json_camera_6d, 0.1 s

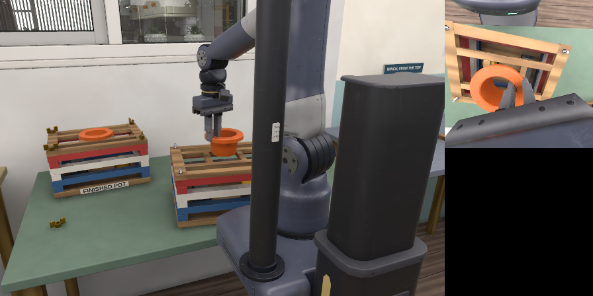R -27 -34 993, -1 94 35, -78 21 -59, 17. Base. Camera 549, 0 -94 -34
{"arm": {"position": [-0.027, -0.034, 0.993], "rotation": [0.629, 0.273, -0.728, -0.777, 0.214, -0.592], "gripper": 0.017}, "base": [0.000, 0.000, 0.000]}

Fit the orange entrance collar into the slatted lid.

{"arm": {"position": [-0.025, -0.030, 0.992], "rotation": [0.629, 0.277, -0.726, -0.777, 0.216, -0.591], "gripper": 0.011}, "base": [0.000, 0.000, 0.000]}
